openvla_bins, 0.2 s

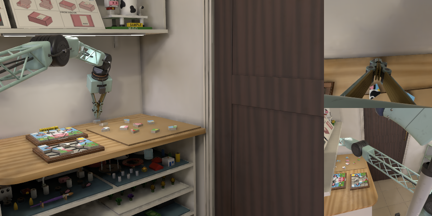R -371 34 1904, -17 84 52, 88 -11 46, 0. Base. Camera 425, -3 -98 -18

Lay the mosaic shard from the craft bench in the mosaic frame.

125 133 133 128 128 128 0 128 128 128
